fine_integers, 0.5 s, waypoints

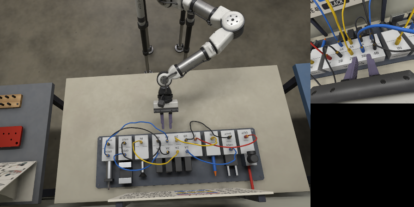R 851 -44 108, 82 0 -57, -1 -100 -1, 24. Base. Camera 1089 -66 1110, -33 -3 -94, 5 100 -4
85146,-4432,10762,-27792,143,-14576,2358,0,0,0

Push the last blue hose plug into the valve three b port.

74085,-1664,9579,-27997,45,-14109,2358,-10,-3,-1
